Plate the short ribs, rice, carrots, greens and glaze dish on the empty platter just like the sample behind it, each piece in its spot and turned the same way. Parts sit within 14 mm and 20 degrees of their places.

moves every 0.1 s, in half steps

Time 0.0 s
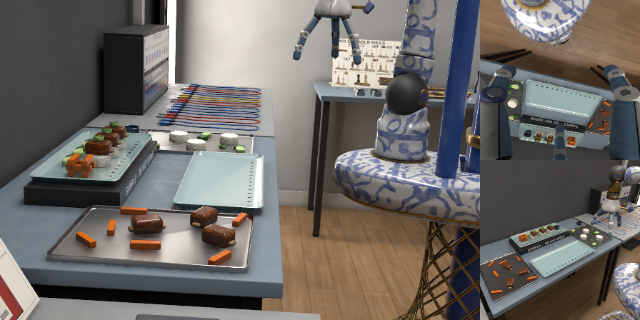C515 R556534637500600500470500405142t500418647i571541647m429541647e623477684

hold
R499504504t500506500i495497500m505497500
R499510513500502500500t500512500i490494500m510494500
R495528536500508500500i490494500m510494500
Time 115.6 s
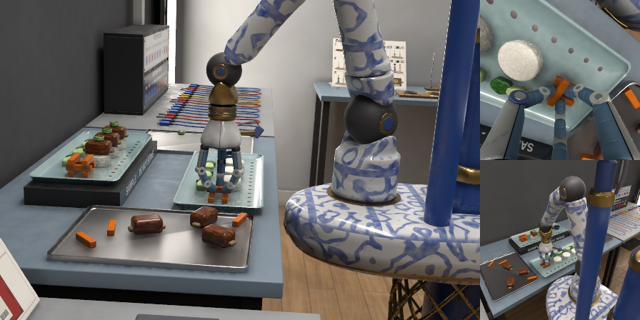C515 R494602584500600500496500400015t500483647i513508645m488508645e551480576

Rt500506498m500497500
R500500500t500502499i500499500m500499500
Rt500499500i501500500m499500500
Rt500499500i501501500m498500500
R500500500t500498500i502501500m498501500
Rt500498500i503501500m497501500
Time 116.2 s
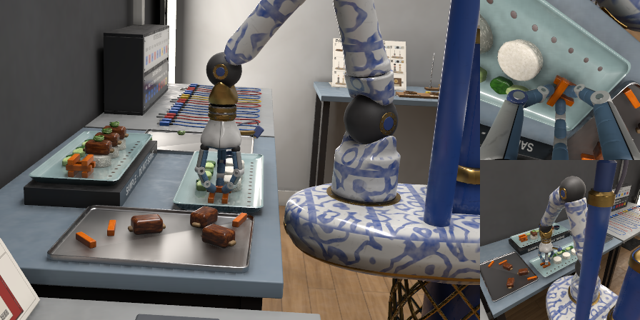C515 R495602584500600500496500400019t500481647i514509645m487509645e551480576

Rt500494499i507503500m494503500
Rt500489500i511506501m489506501
Rt500485500i515508501m485508501
Rt500483500i517509501m482509501
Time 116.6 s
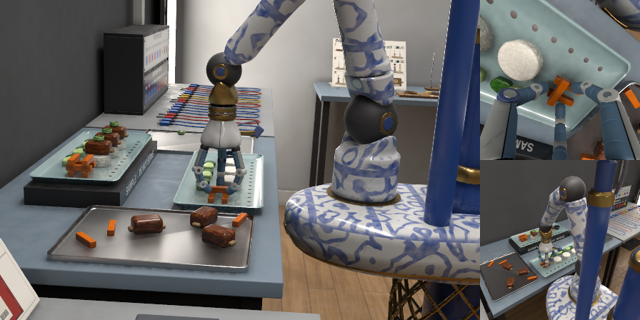C515 R494602584500600500496500400045t500468647i526515646m475515646e551480576

Rt500483500i517509501m483509501
Ri511506500m488507500
hold
hold
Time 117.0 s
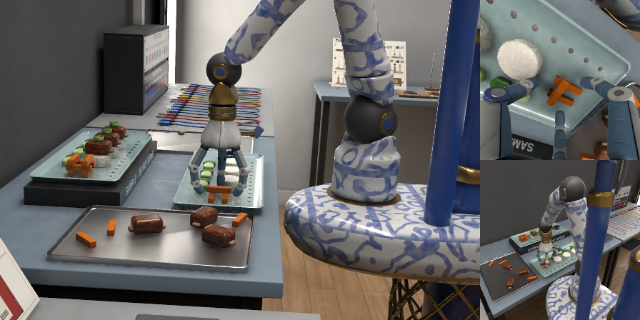C515 R494602584500600500496500400074t500454647i539522647m461523647e551480576

hold
hold
R500498500
R500488500
R500476500
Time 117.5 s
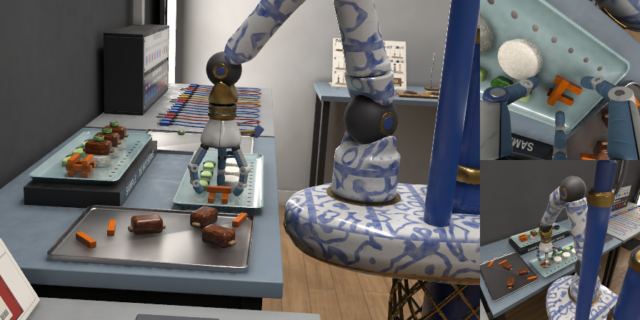C515 R494601584500600500496500400075t500454647i539523647m460523647e552479576

R497462497500504500500
R492454492500512500500
R478466479500530500500
R466484464499548498500
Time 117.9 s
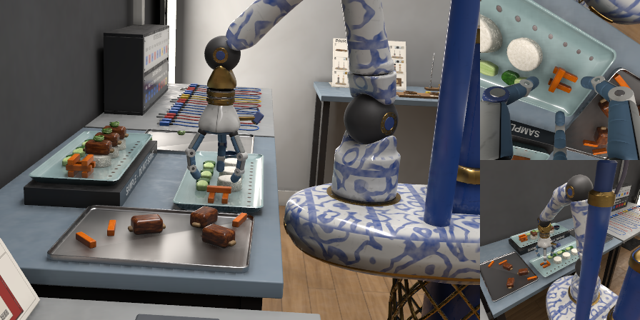C515 R492593582499600500485500401076t500454647i539523647m460523647e556478578

R452496451499562498500e465514455
R446500444499572498500
R445500442500576500500
R443500443500576500500
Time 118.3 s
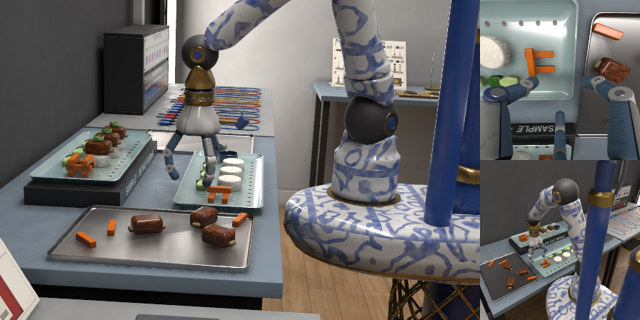C515 R481592571500600500440501420076t500454647i539523647m460523647e548482568

R444500444500576500500
R443500443500578500500
R443500443498578501500e468534440
R444498444498576501500
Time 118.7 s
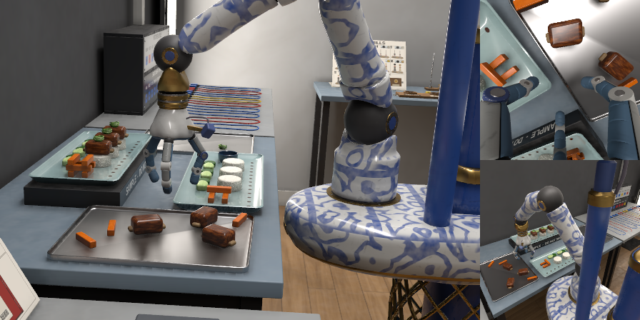C515 R470593559501600500406501465076t500454647i539523647m460523647e540488556

R443498443500576500500
R443500443500578500500
R443500443501578502500
R444500444501576502500
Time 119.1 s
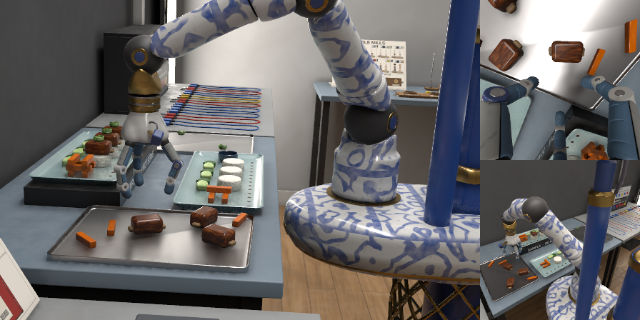C515 R458593547501600501402501519076t500454647i539523647m460523647e533498545

R443500443498578501500
R444500444498576501500e465558462
R449498449500568500500
R457498455501558502500
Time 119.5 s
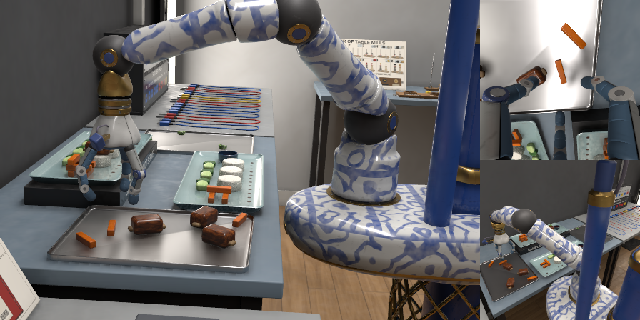C515 R446593535501600500426500567076t500454647i539523647m460523647e525510537

R472500472499538502500
R486500487499522502500
R495500495
R498498499500502500500
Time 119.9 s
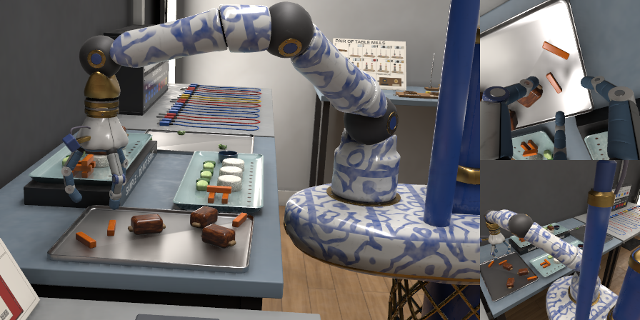C515 R442593531500600500440500580076t500454647i539523647m460523647e522514536

hold
hold
R501514502
R499530502
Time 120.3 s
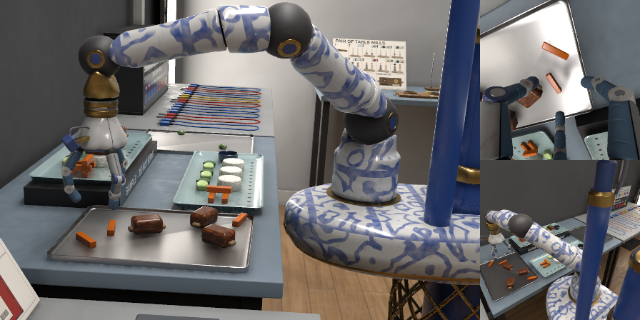C515 R442594531500600500440500580076t500454647i539523647m460523647e522515536

R499540502
R501542502
R500540500
R500536500498502501500
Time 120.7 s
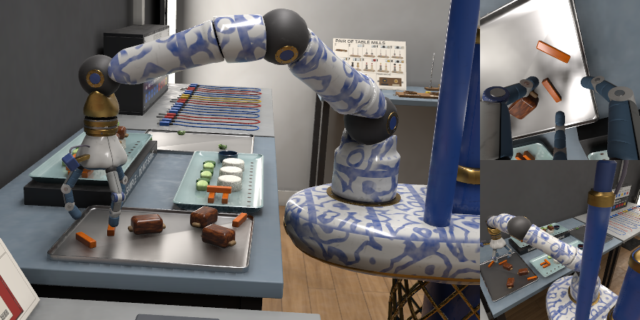C515 R442602532500600500440500580076t500454647i539523647m460523647e520517535

R500528500
R500518500
R500508500
hold
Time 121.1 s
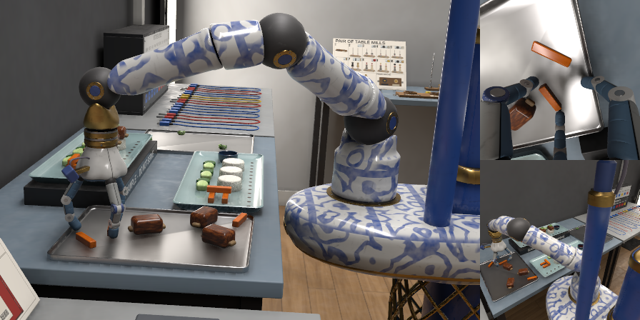C515 R442607532500600500441500580076t500454647i539523647m460523647e520519534

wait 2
R500500500
Rt500506500i495497500m505497500
Rt500511500i491495500m509494500
Rt500504499i496498499m504497499
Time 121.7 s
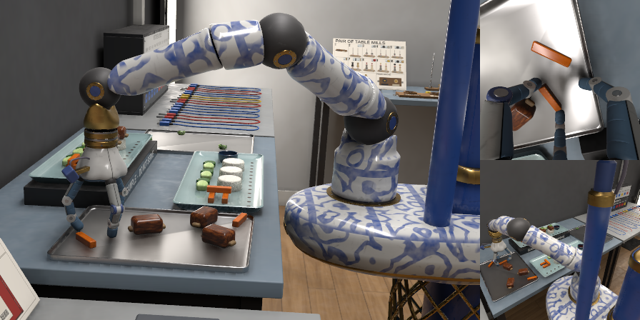C515 R442607532500600499441500580063t500461647i534520647m465520647e520519534

Rt500501500i499499500m501499500
Rt500501500i497498500m499500500
Rt500505500i496498500m504498500
Rt500508498i491495498m509495498
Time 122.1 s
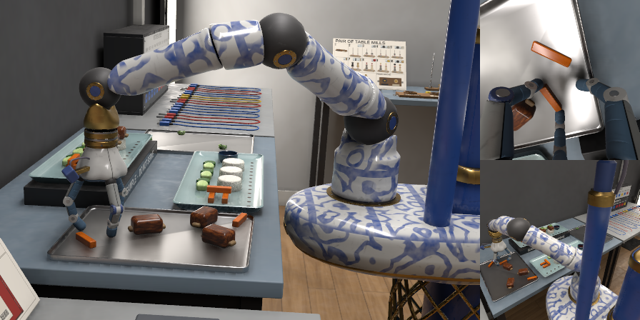C515 R442607532500600499441500580060t500462647i531518646m466520647e520519534

Rt500508498i492496498m510494498
R500494500t500508498i493496498m509493498
R500488500m508492498
R503472503500498500500m507491498
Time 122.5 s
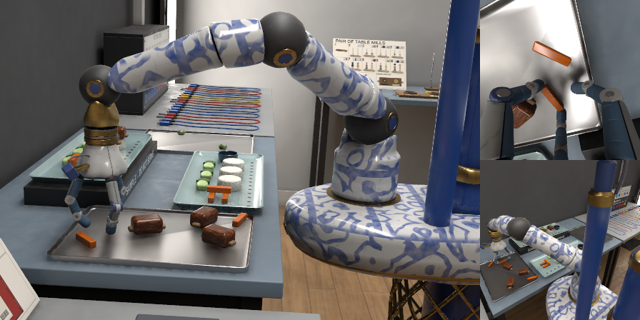C515 R442605532500600499441501580052t500464646i524514644m469521646e520518534

R506454507500494500500e515480502
R521450517500484500500
R541464531500470500500
R559478551500454500500m506490498
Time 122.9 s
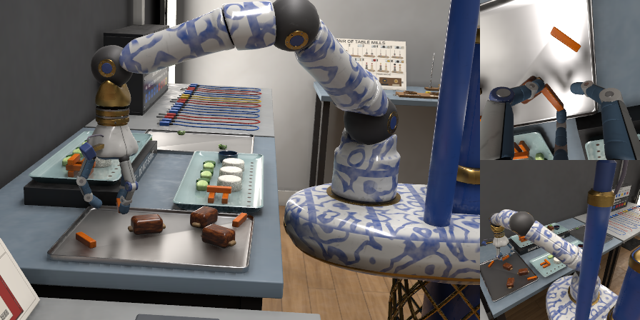C515 R448596536500600499429500570051t500464646i524514644m469521646e525511536

R577490565500440500500
R587498572502432499500
R590502574502430499500
R590502576502430499500
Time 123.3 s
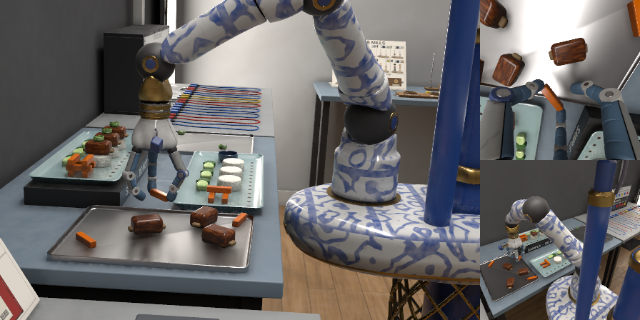C515 R466596551499600499404500528052t500463646i524514644m468520646e536496545

R590500576502430499500
R590500574501430498500e550450565
R590500574501430498500m506490498e551456569
R582500569501434498500
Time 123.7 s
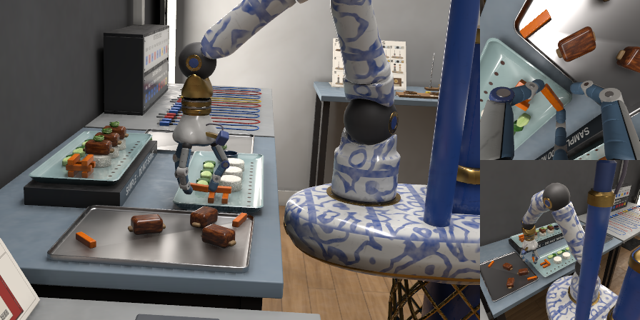C515 R484596566500600500402500478052t500463646i524514644m468520646e548484560

R572500562502442499500
R551502544502460499500
R529504525502476499500
R511504511501490498500
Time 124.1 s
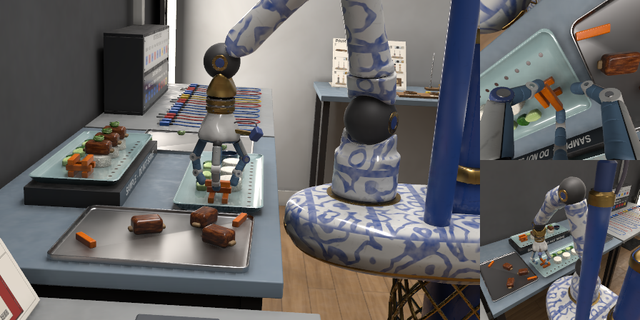C515 R494596574500600500411500454052t500463646i523514644m468520646e555479571

R503502503
hold
hold
R502508499
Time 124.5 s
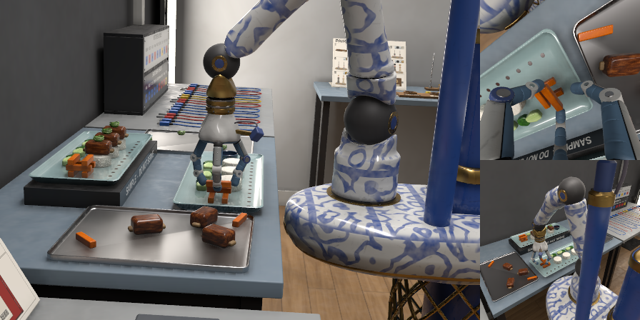C515 R494597574501600500411501454052t500463646i523514644m468520646e555479571

R502516499
R502520499m506490498
R500520500
R501516502
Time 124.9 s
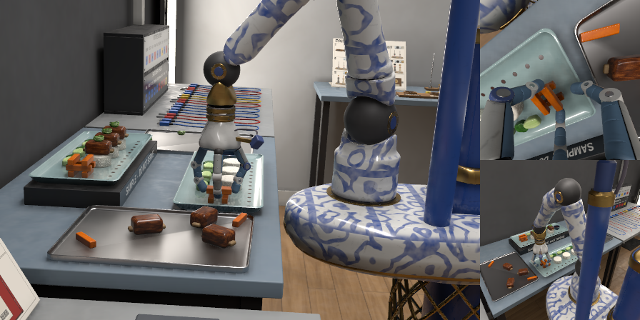C515 R494601574501600500411501454052t500463646i523514644m467520647e552480568

R500512500
hold
R500502500
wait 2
R500500500t500505499m505493498
Rt500502500m502497500
Rt500499500m499500500
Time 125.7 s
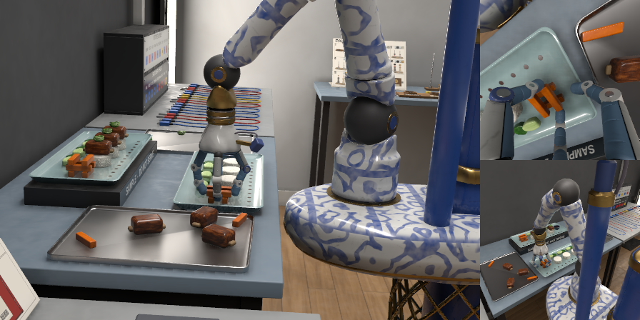C515 R494602574501600501411501454053t500462647i523514644m467520647e551481568

R500498500t500499500i501501500m499501500
Rt500498500i502501500m498501500
R500500500t500498500i503502500m498501500
Rt500494500i508504501m495502500
Rt500493500i512507502m494503500
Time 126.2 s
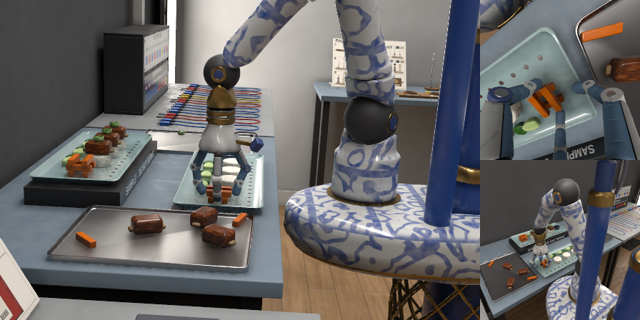C515 R494602574501600500411501454059t500459647i527515644m464521647e551481568

Rt500495500i512507502m496501500
Rt500498500
hold
Ri502501500
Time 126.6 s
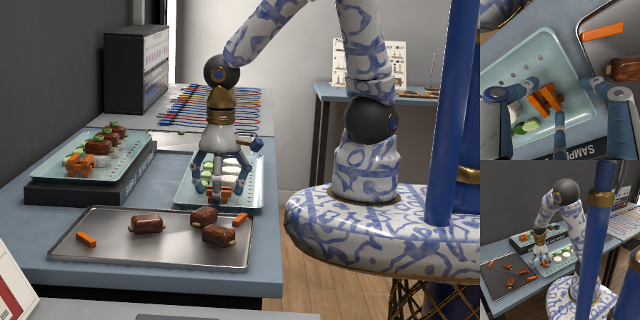C515 R494602574501600500411501454074t500455647i538522646m460523647e551481568

R500498500
R500486500
R500474500
R501470502
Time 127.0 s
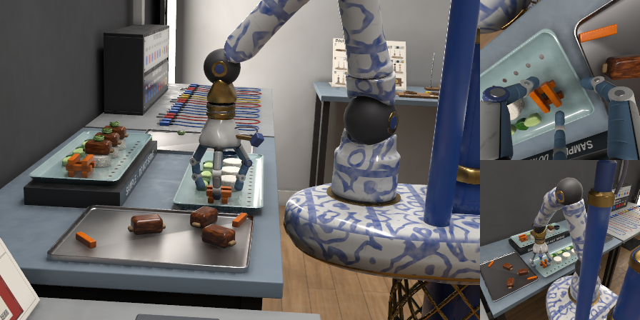C515 R494598574501600500411501454074t500455647i539522646m460523647e553480569

R501472502
R500482500
hold
hold
hold
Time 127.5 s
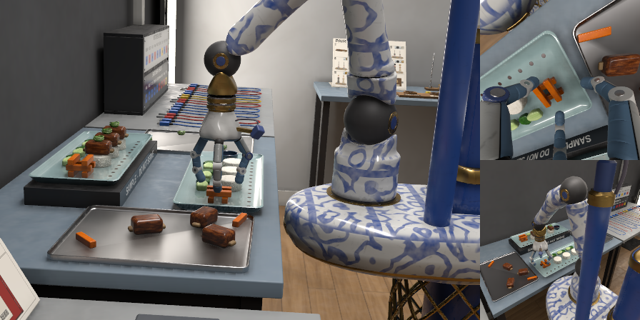C515 R494595574501600500411501454074t500455647i539522646m460523647e556479572

R503492497500502500500t500506500i495497500m505497500
R510484491500506500500t500511500i491494500m510495500
R524484475500512500500t500512500i490494500m511494500
R539490459500518500500t500512500i490494500m511494500
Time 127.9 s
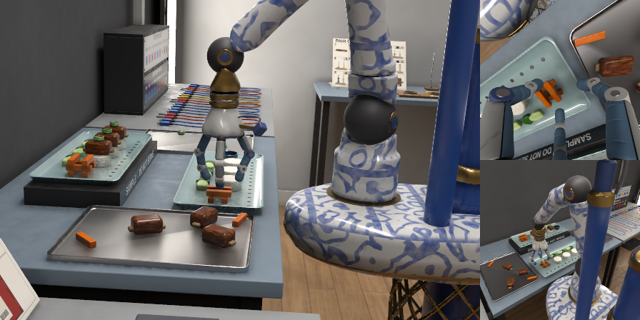C515 R497593572501600500409501458058t500464647i532518646m468519647e559478575

R556494444500524500500t500511500i490494500m511494500
R564498436500528500500t500503499i496498499m504498499
R558500439500526500500t500502500i499500500m502499500
R547500450500522500500t500502500i497499500m503498500
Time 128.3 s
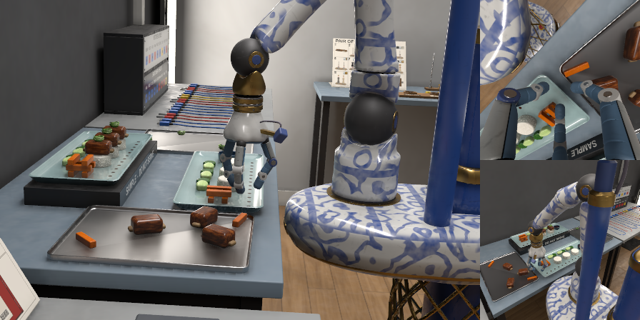C515 R508592559499600501403500475041t500472646i525514646m475514646e566477582

R531498469499514498500t500504499i496498499m505497498
R516498483499508498500t500501500i499500500m502499500
R505500495t500501500i499500500m502499500
Rt500504499i496498499m504497499
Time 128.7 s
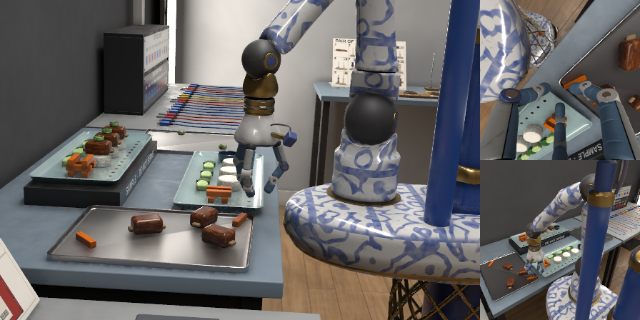C515 R513592554500600501402500482035t500474646i522513646m478513646e568476584

R500500500t500500501i500500501m501500500
Rt500503499i496497499m504497498
Rt500498501i501500501m498502501
Rt500499500
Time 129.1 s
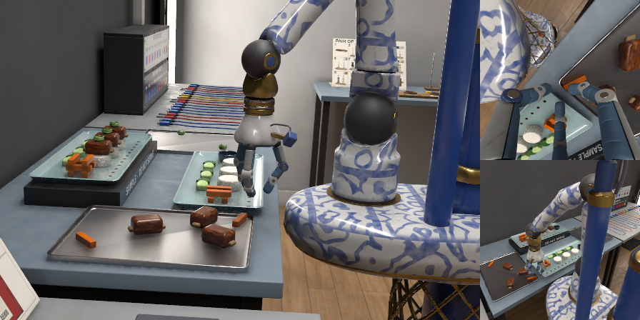C515 R513592554500600500402500482030t500476646i520512646m481511646e567476584

R500506500t500500501i500500501m499501501
R500518500498500501500t500504498i495497498m505497498
R499528498t500501500i499499500m501499500
R499532498t500504499i495497498m505497498
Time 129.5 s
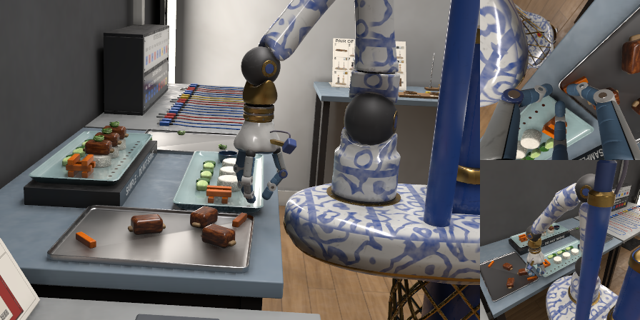C515 R513596554500600500402500482027t500478646i518510646m482511645e566477581

R499532498t500500501i500500501m499500500
R500530500t500499501i502501501m498501501
R500526500t500498501
R500520500
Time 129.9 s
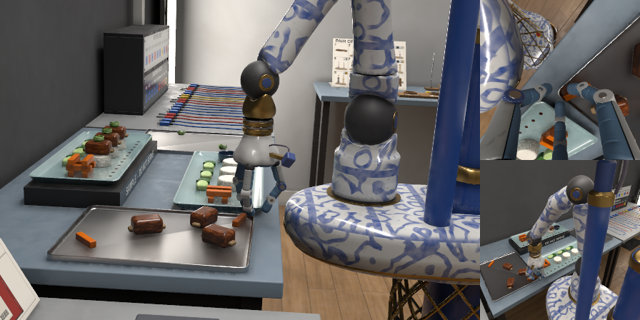C515 R513603554500600500402500482029t500477647i519511646m481511646e563478574

R499510498
R499504496
R498500492
R494500485
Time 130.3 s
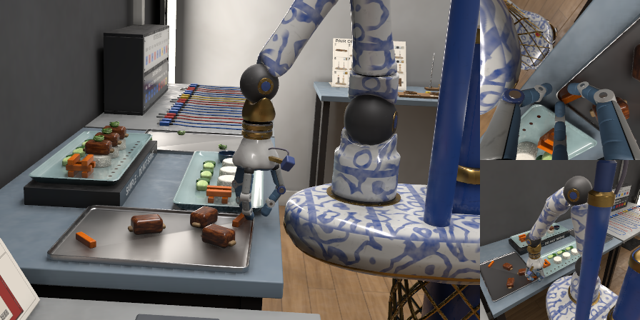C515 R512604553500600500402500482029t500477647i520511646m481511646e562478571

R492498479e498504478
R492498477
R494500477
R492500479
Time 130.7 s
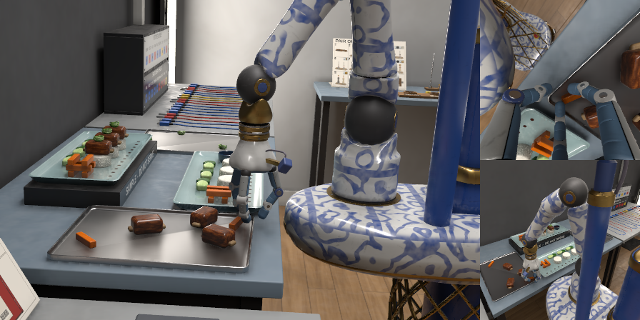C515 R510604548500600500402500482030t500477647i520511646m480511646e561479567

R493500481
R495500489
R498498494
R499498498
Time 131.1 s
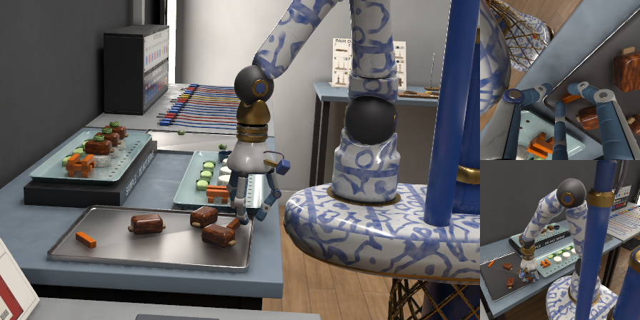C515 R510603546500600500402500482030t500477647i520511647m480511646e560479565

hold
hold
R500492500t500498500i502501500m498501500
R500480500500502500500
R496460499500512500500
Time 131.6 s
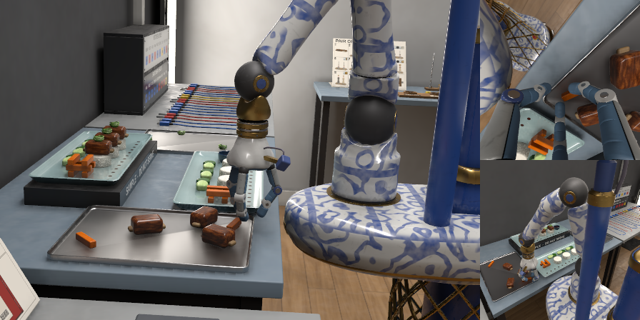C515 R510601546500600500401500484033t500475647i521512647m479512646e561479567

R489448497500522500500
R480454493500538500500
R473470491502552499500
R470486489502556499500
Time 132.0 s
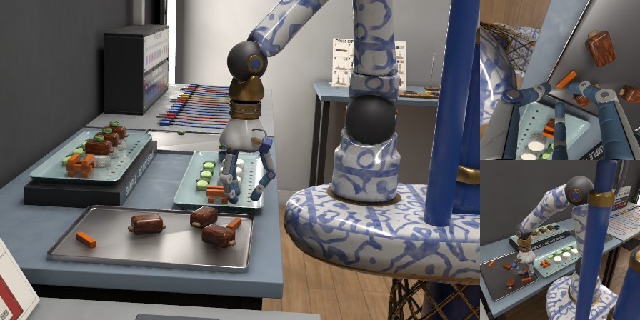C515 R505592544500600500401500514034t500475647i522512647m479512646e563478571

R475496490500548500500
R484498494500532500500
R491500498500518500500
hold
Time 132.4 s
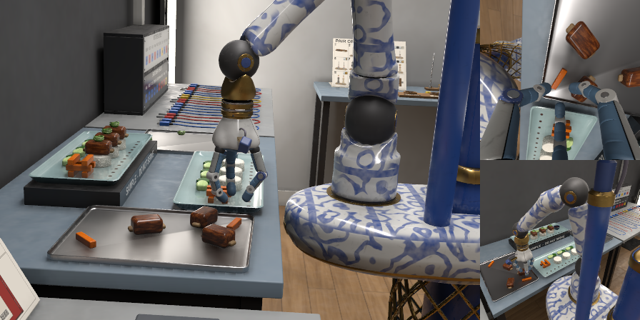C515 R502592543500600500406500534034t500475647i522512647m479512646e562479567

hold
hold
R499512498
R499528498
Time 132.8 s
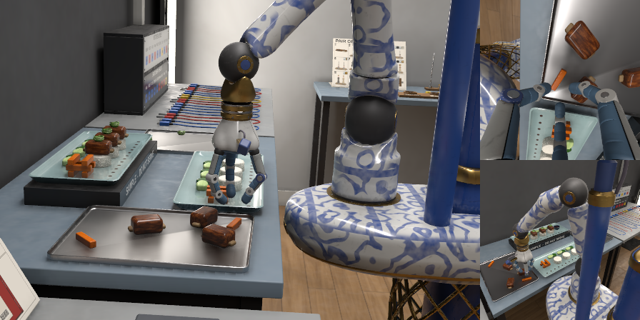C515 R502594543500600500406500534034t500475647i522512647m479512646e561479566

R498538501
R498540501500498500500
R500540500e484514463
R502536499
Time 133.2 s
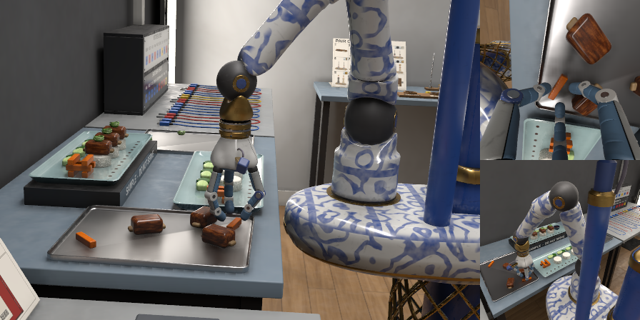C515 R502603543500600500406500533034t500475647i522512647m479512646e558481559

R500526500
R498518501
R500510500
hold
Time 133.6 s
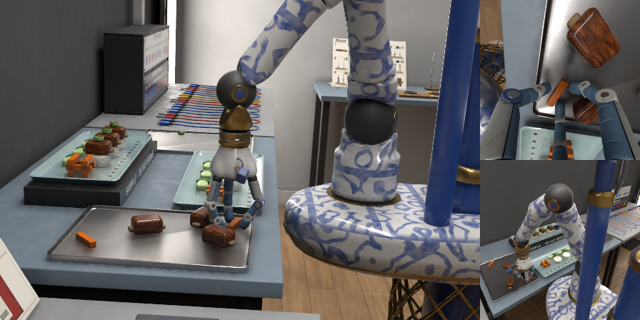C515 R502606543500600500406500533034t500475647i522512647m479512646e556483556

hold
hold
Rt500503500i498499500m502499500
Rt500505500i496498500m504498500
Rt500505500
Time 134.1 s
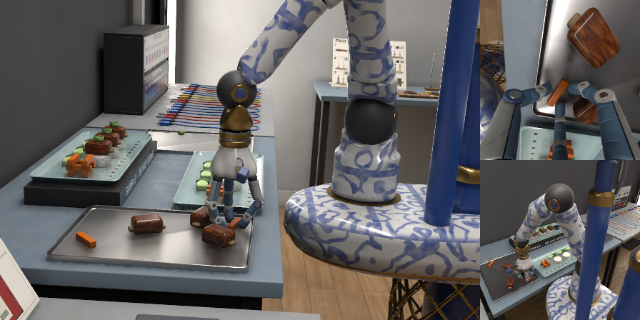C515 R502606543500600500406500533028t500478647i520511647m481511646e556483556

Rt500505500i496498500m504498500
Rt500505500i496498500m504498500
Ri496497500m504498500
Rt500503498i496497498m504497498
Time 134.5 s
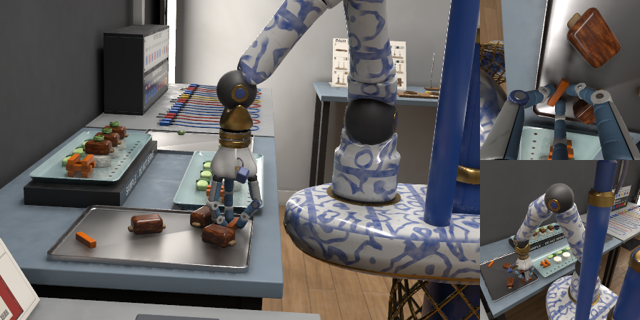C515 R502606543500600500406500533020t500483647i516509647m484510647e556483556

Rt500505497i493496496m506496496
R500498500
R500492500t500506498i495496498m505496498
R501482502
